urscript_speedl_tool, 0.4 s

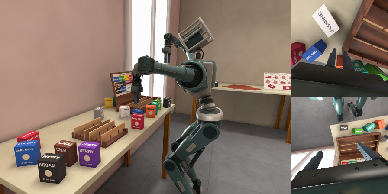R 191 5 1461, 0 100 0, -36 0 -93, 110. L -60 294 1133, 0 100 0, 30 0 96, 21. Base. Camera 405, 0 22 98, 100 -2 0

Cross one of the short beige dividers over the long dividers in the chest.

speedl(in_tool([0.000, 0.000, 0.000, 0.00, 0.00, 0.00]), a=5) # right
rq_move(0) # right
speedl(in_tool([-0.011, -0.130, 0.001, -0.01, 0.01, 0.71]), a=5) # left
rq_move(207) # left
set_base([0.000, 0.000, 0.000])
